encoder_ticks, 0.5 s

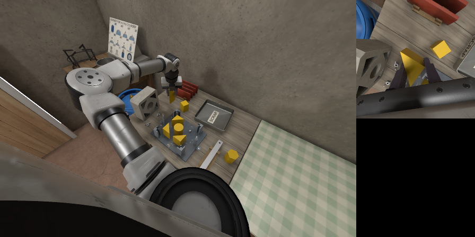R joints -68 110 105 91 78 68 -44, 783 245 943, 17 8 -98, 40 -91 0, 37. Torso joints 647. Base. Camera 241 24 1431, 59 20 -79, 32 -95 0
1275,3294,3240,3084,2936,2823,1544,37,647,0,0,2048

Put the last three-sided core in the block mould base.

1191,3286,3123,3389,3013,2882,1293,0,646,0,0,2048
